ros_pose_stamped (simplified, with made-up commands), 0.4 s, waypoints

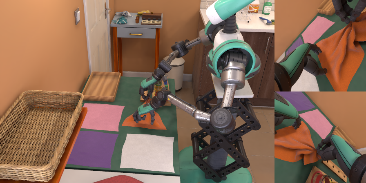R 452 47 860, -1 0 -100, 98 21 -1, 0, tips 17 47 121, 24 56 125, 3 50 122, -10 43 56, -22 42 51. L 449 212 812, -1 0 -100, -98 18 1, 66, tips 15 -7 124, 23 -87 125, 6 -87 126, -10 -40 66, -22 -39 60. Base. Camera 362 1499 1782, 9 -85 -52, -99 -10 1
right_pose: {position: {x: 0.4521, y: 0.0470, z: 0.8604}, orientation: {x: -0.630, y: -0.776, z: 0.002, w: 0.002}}
right_gripper: {position: 0.0000}
right_thumb: {thumb_x: 0.0166, thumb_y: 0.0473, thumb_z: 0.1208}
right_index: {index_x: 0.0236, index_y: 0.0562, index_z: 0.1247}
right_middle: {middle_x: 0.0028, middle_y: 0.0498, middle_z: 0.1220}
right_ring: {ring_x: -0.0101, ring_y: 0.0432, ring_z: 0.0561}
right_little: {little_x: -0.0219, little_y: 0.0421, little_z: 0.0510}
left_pose: {position: {x: 0.4488, y: 0.2120, z: 0.8120}, orientation: {x: 0.639, y: -0.769, z: -0.005, w: 0.003}}
left_gripper: {position: 0.0658}
left_thumb: {thumb_x: 0.0147, thumb_y: -0.0065, thumb_z: 0.1244}
left_index: {index_x: 0.0234, index_y: -0.0871, index_z: 0.1251}
left_middle: {middle_x: 0.0059, middle_y: -0.0874, middle_z: 0.1256}
left_ring: {ring_x: -0.0099, ring_y: -0.0400, ring_z: 0.0659}
left_little: {little_x: -0.0215, little_y: -0.0395, little_z: 0.0598}
base: {forward: 0.0000, left: 0.0000, turn_left: 0.000}

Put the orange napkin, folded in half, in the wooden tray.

right_pose: {position: {x: 0.4523, y: 0.0470, z: 0.8606}, orientation: {x: -0.630, y: -0.776, z: 0.002, w: 0.002}}
right_thumb: {thumb_x: 0.0192, thumb_y: 0.0698, thumb_z: 0.1080}
right_index: {index_x: 0.0202, index_y: 0.0412, index_z: 0.1182}
right_middle: {middle_x: 0.0051, middle_y: 0.0417, middle_z: 0.1171}
right_ring: {ring_x: -0.0107, ring_y: 0.0427, ring_z: 0.0555}
right_little: {little_x: -0.0212, little_y: 0.0419, little_z: 0.0511}
left_pose: {position: {x: 0.4488, y: 0.2111, z: 0.7948}, orientation: {x: 0.639, y: -0.770, z: -0.001, w: -0.001}}
left_gripper: {position: 0.0662}
left_thumb: {thumb_x: 0.0148, thumb_y: -0.0058, thumb_z: 0.1244}
left_index: {index_x: 0.0233, index_y: -0.0877, index_z: 0.1251}
left_middle: {middle_x: 0.0059, middle_y: -0.0876, middle_z: 0.1256}
left_ring: {ring_x: -0.0099, ring_y: -0.0403, ring_z: 0.0656}
left_little: {little_x: -0.0213, little_y: -0.0395, little_z: 0.0599}
